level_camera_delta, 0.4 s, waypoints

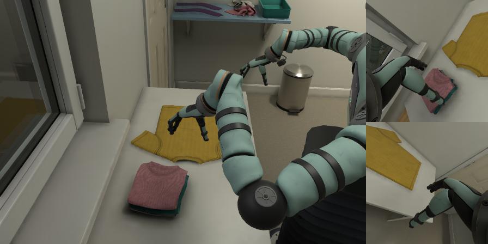R 286 587 1117, 0 100 0, -92 0 38, 81, tips 13 -10 103, 18 89 104, 3 90 105. L 23 541 707, 0 100 0, 92 0 -38, 81, tips 13 10 103, 18 -89 104, 3 -90 105. Base. Camera 1542, 1 58 82, 100 -1 0

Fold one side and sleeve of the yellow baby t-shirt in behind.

R500503505499500500500 L500500505499500500500 B547408575
